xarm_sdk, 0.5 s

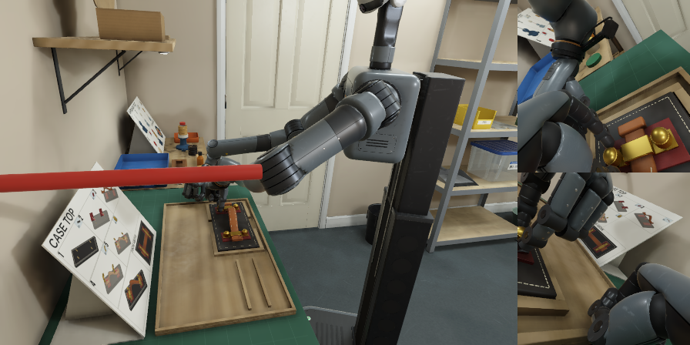R 652 -21 830, 13 40 -91, 29 86 42, 0, tips 35 62 81, 22 20 98, 6 44 75, -13 40 67. L 533 29 865, 2 -3 -100, -62 78 -4, 9, tips 17 -28 123, 25 -64 125, 6 -43 75, -13 -40 67. Base. Camera 218 1036 1440, 15 -91 -38, -98 -19 5
right.set_servo_cartesian([651.6, -20.9, 830.2, 155.2, -0.1, 161.3])
right.set_gripper_position(0)
right.move_thumb(35.4, 61.8, 81.4)
right.move_index(21.7, 20.2, 98.1)
right.move_middle(5.6, 43.9, 75.3)
right.move_ring(-13.1, 39.9, 67.1)
left.set_servo_cartesian([533.5, 28.5, 864.9, -177.9, 0.2, -141.7])
left.set_gripper_position(82)
left.move_thumb(16.5, -28.1, 123.4)
left.move_index(25.1, -64.3, 125.2)
left.move_middle(5.6, -43.3, 74.6)
left.move_ring(-13.1, -40.4, 66.6)
base.move(0.0, 0.0, 0.0)

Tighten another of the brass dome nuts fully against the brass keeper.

right.set_servo_cartesian([650.2, -19.4, 826.8, 155.2, -0.1, 161.2])
right.set_gripper_position(12)
right.move_thumb(28.4, 43.9, 87.4)
right.move_index(26.7, 80.5, 122.0)
right.move_middle(5.6, 43.9, 75.2)
right.move_ring(-13.0, 39.7, 67.7)
left.set_servo_cartesian([532.0, 27.1, 866.1, -177.7, 0.6, -125.9])
left.set_gripper_position(83)
left.move_thumb(16.7, -28.0, 123.4)
left.move_index(24.8, -64.7, 124.6)
left.move_middle(5.6, -43.7, 73.9)
left.move_ring(-13.2, -40.4, 66.7)
